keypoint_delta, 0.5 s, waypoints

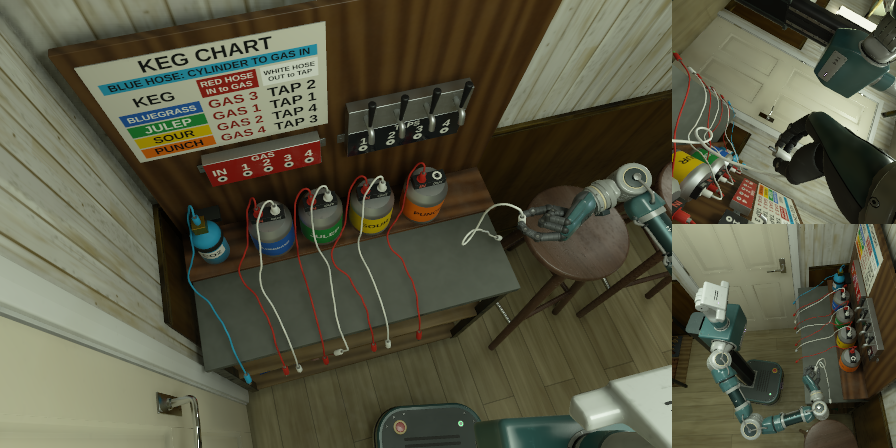R 418 918 439, -94 26 24, -24 4 -97, 11, tips 16 35 124, 23 60 125, 6 61 124, -10 43 56, -22 42 51. Base. Camera 2057, 0 91 42, 100 0 0

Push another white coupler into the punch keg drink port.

R485319497504510503508513524t501516494i498490497m500493497r500499500l500500500 B500500500
